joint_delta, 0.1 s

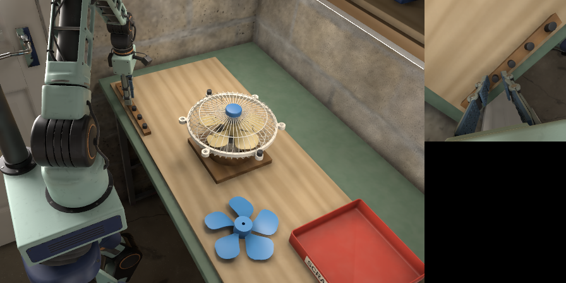R joints -63 45 -4 96 4 40 87, 291 458 51, 0 0 -100, -50 -87 0, 30. Torso joints 393. Base. Camera 6 -619 913, 36 61 -70, 88 -47 5

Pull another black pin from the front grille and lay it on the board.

R499466495507501526506500 B500500500
